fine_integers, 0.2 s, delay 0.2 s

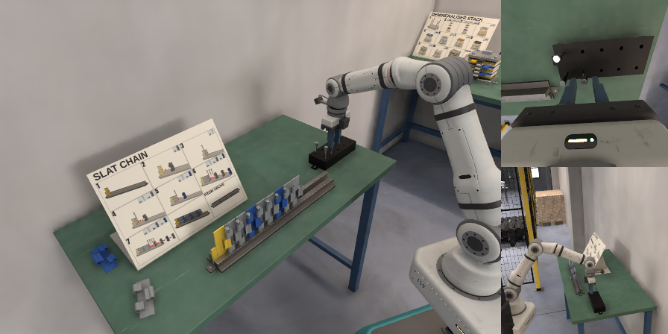R 192 -558 92, 0 0 -100, -90 -44 0, 30. Base. Camera 766 409 782, -20 -79 -58, -96 29 -6
19223,-55758,9219,-26658,16586,16,2984,0,0,0

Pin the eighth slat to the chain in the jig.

19223,-55763,9301,-26585,16702,17,0,1,-2,5
